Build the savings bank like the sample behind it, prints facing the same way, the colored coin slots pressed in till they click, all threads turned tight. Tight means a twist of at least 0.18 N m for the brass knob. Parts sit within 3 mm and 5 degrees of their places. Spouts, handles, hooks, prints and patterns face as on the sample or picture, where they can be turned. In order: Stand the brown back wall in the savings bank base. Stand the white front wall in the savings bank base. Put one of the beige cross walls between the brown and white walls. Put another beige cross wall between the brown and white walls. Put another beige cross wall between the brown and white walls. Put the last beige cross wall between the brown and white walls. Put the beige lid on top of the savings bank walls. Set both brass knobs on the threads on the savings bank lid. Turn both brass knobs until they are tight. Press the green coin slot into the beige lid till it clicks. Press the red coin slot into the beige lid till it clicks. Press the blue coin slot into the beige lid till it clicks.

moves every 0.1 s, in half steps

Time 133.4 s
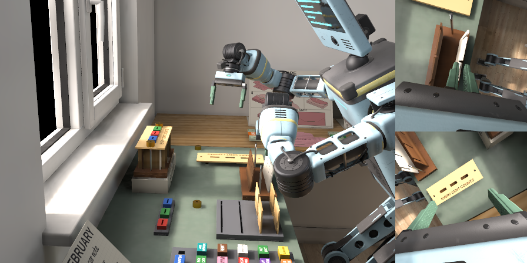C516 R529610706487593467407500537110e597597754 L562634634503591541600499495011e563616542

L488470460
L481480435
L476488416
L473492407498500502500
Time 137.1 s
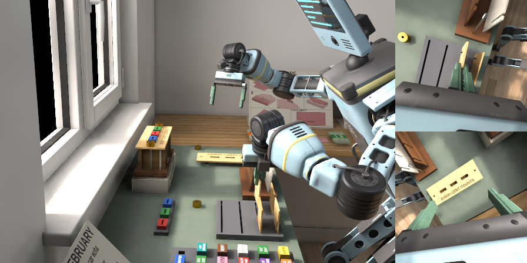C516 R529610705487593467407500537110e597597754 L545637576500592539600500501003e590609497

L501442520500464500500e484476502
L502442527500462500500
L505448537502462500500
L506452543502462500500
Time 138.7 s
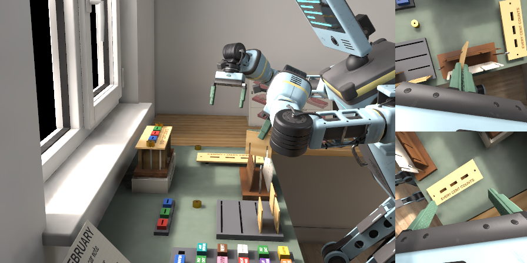C516 R529610705487593467407500537110e597597754 L551615619465592517543500590003e557586535

L513504561500462500500e480438580
L511508560500462500500e486448583
L512512558502462500500e492460584
L512514556502464500500e498460583
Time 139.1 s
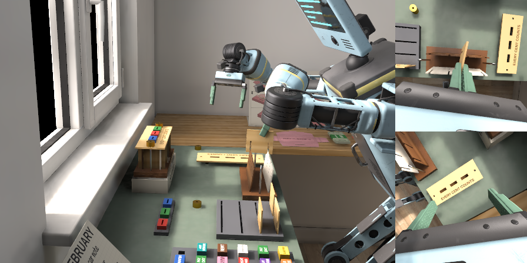C516 R529610705487593467407500537110e597597754 L554617632461592506516500599003e554574554

L510520542500474500500e501466561
L506522525500484500500e502488541
L502514512502492500500e501500520
hold
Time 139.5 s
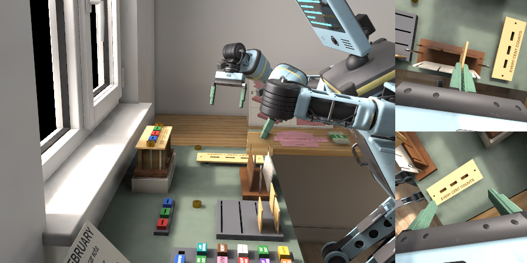C516 R529610705487593467407500537110e597597754 L555621638461592502505500600003e554570563

hold
hold
L500498502498500498500
L497500504499498496500
L498504502
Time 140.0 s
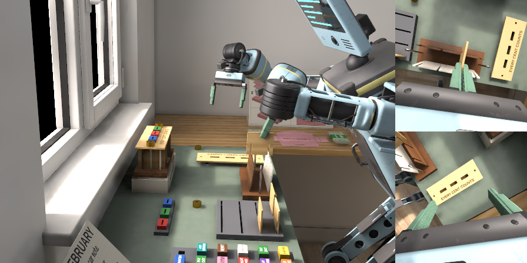C516 R529610705487593467407500537110e597597754 L554620638462593501504500600003e554570564

L500510500
L500514500
L500514500
hold
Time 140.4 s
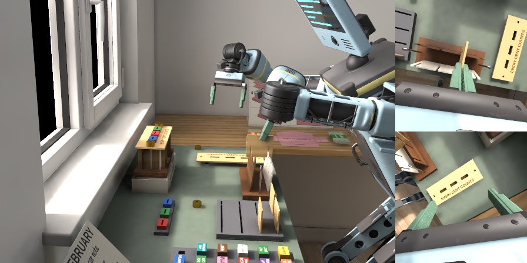C516 R529610705487593467407500537110e597597754 L554623638462593501504500600003e554572564

hold
hold
L502514500
L502528500
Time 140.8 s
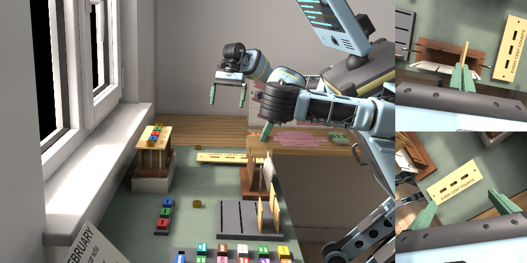C516 R529610705487593467407500537110e597597754 L554624638462593501504500600003e554573564

L500534500
L500530500
L500522500
L500516500
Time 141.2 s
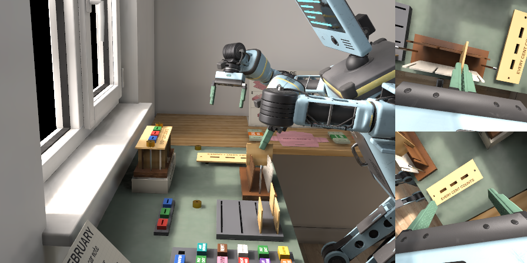C516 R529610705487593467407500537110e597597754 L555631638462593501504500600003e554576564

L500514500
L500512500
hold
L500502500
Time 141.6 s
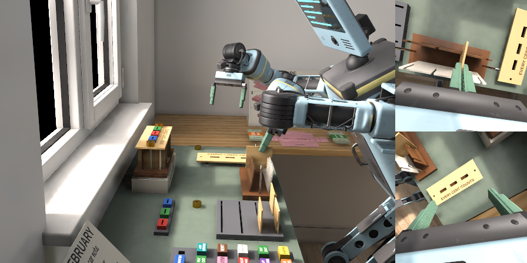C516 R529610705487593467407500537110e597597754 L554633638462593501504500600003e553578564

hold
hold
L496510499
L492520501
L494530501
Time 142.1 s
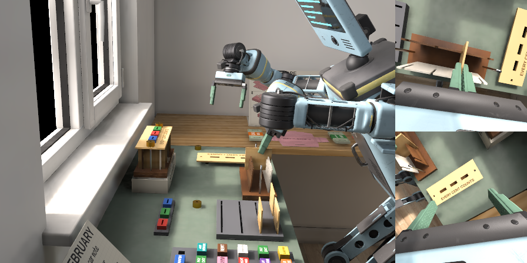C516 R529610705487593467407500537110e597597754 L554635638462592501504500600003e553579564

L498536500
L500530500
L502520500
L502510500
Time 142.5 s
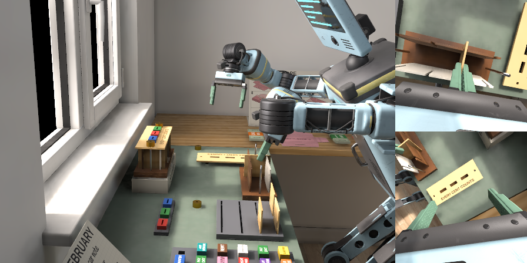C516 R529610705487593467407500537110e597597754 L553641638462592501504500600003e553583564

L502504500500500498510
hold
hold
hold
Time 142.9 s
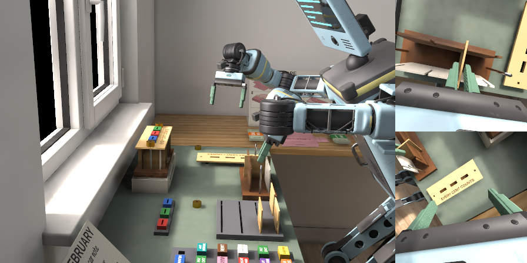C516 R529610705487593467407500537110e597597754 L553642638463593501504500600013e553583564

hold
hold
L498476498
L499456496500502500500
L498452490500508502500
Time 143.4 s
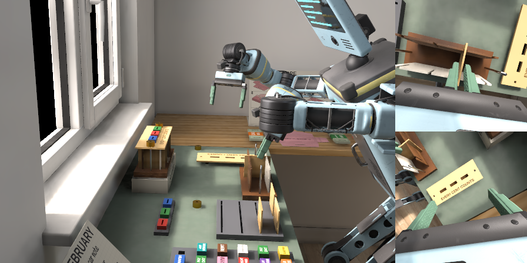C516 R529610705487593467407500537110e597597754 L553638638463593501504500600013e553581563

L497458477500514502500e501470466
L494466459500524500500e503472436
L492476442500532500500
L490484432500534500500
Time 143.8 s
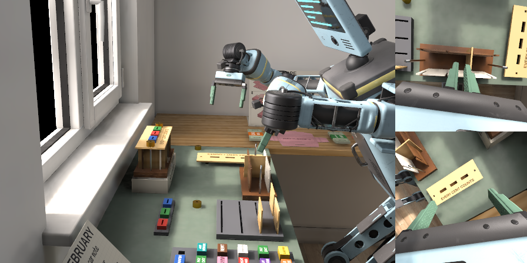C516 R529610706487593466407500537110e597597754 L552630631463593507518500598013e554575551

L491490426500534500511
L490494420500534500500
L488498417500532500500
L491500428498532500500
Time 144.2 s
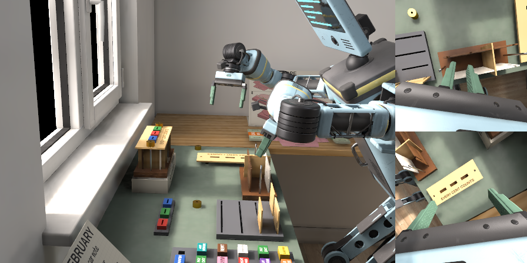C516 R529610706487593466407500537110e597597754 L550628615465592517542500591024e561577527

L493500438498534500500e545504416
L493500440500536500500e553502419
L493500436500536500500e558506420
L492498432500536500500e564506425
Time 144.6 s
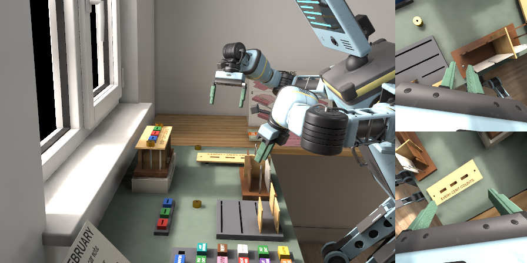C516 R529610706487593466407500537110e597597754 L548628599471592526567500574024e572578508

L492502430498536500500
L491500436500538500500
L495504439500538500500
L492502428500534500500
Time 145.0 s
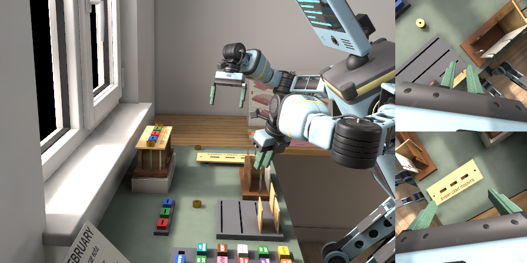C516 R529610705487593466407500537110e597597754 L547628584480592533585500553024e586580495

L490502416498532500500
L490504416500534500500
L491506422500538500500
L493510426500538500500
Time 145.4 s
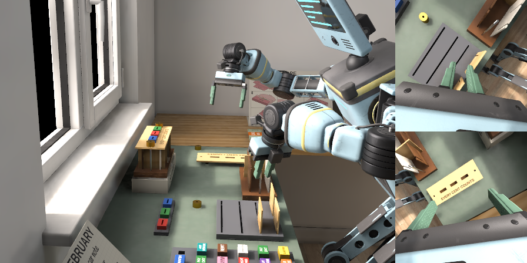C516 R529610705487593466407500537110e597597754 L545629568487592537594500534024e599582486

L492514428498536500500
L492520430498536500500
L494524434500536500500
L495528451500528500500
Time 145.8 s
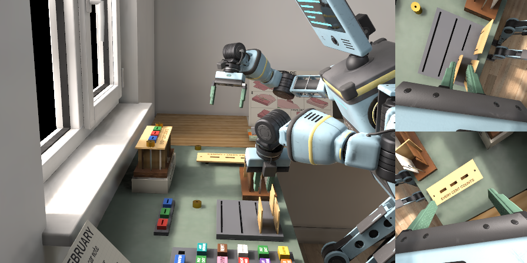C516 R529610705487593466407500537110e597597754 L544633551499592539600499504024e605584484

L497524469500518500500
L498516486
hold
hold
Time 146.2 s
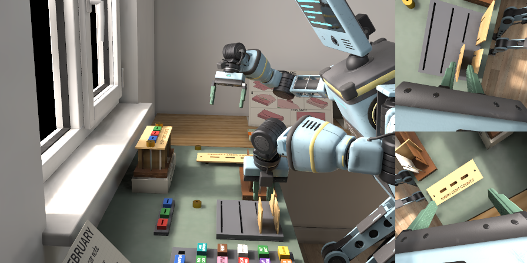C516 R529610705487593467407500537110e597597754 L543636547502592539600499496024e606585483

hold
L500518502e496494501
L499536504500502500500e496500501
L500540502
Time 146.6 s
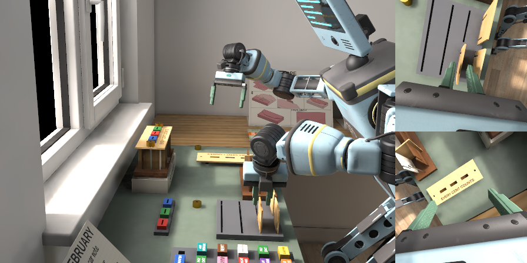C516 R529610705487593467407500537110e597597754 L543641547502592539600499495024e605584483

L500538502
L500524502500500502500
hold
hold
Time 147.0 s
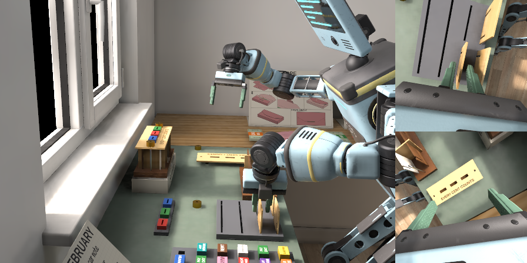C516 R529610705487593467407500537110e597597754 L543645547502592539600500495024e605586484

L500500500500498500476
hold
hold
hold
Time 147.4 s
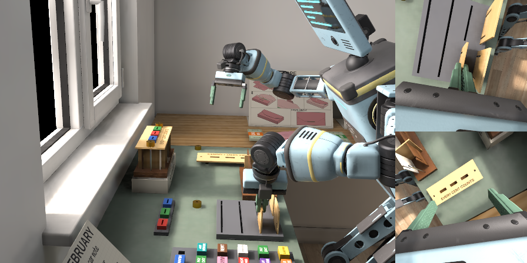C516 R529610705487593467407500537110e597597754 L543645547501592539600500496003e605586484

hold
hold
L500476500
L502452502500498500500
L501438508500486500500
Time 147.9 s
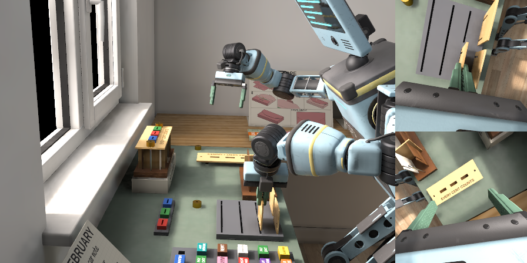C516 R529610705487593467407500537110e597597754 L543639548500592539600500498003e606585483

L500434516500472500500
L500434524500464500500
L503438535500464500500
L503442545500464500500
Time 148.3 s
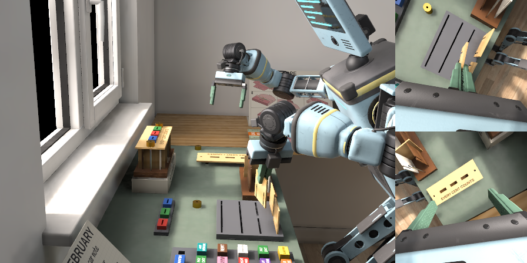C516 R529610705487593467407500537110e597597754 L544625554490592538597500524003e606582483

L504448553500464500500
L507458560500462500500e468478513
L509464564502462500500
L508472568502462500500
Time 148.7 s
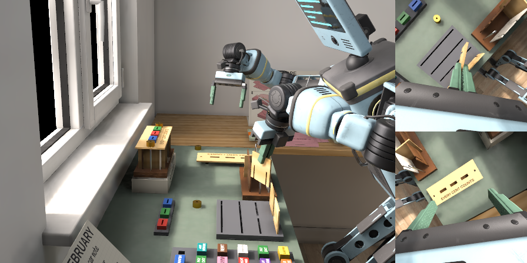C516 R529610705487593467407500537110e597597754 L545616567480592534587500550003e600578486

L508482570500464500500
L509488572500464500500
L509492572502462500500
L509496572502462500500e435472553
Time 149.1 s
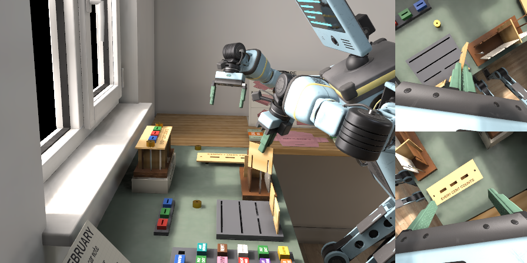C516 R529610705487593467407500537110e597597754 L547613581473592528573500569003e587574494

L511500572502462500500
L511502572500462500500
L511502572500462500500
L509502572502462500500
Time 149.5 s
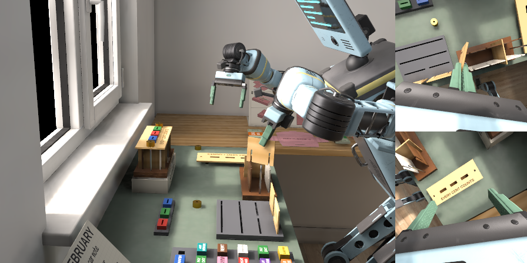C516 R529610705487593467407500537110e597597754 L549614597466592519551501586003e572568510

L510502570502464500500e446472593
L512504570502464500500e451474596
L512508570500462500500e456476603
L512512569500462500500
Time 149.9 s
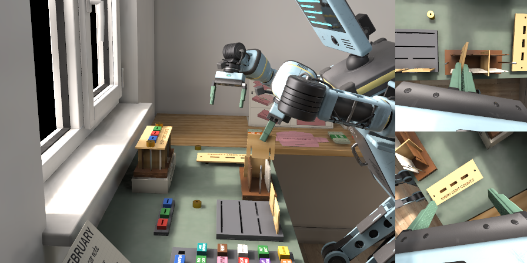C516 R529610705487593467407500537110e597597754 L551615612462592509525500597003e561563532

L511516564502466500500
L509520548502474500500
L506522527500484500500
L502514512
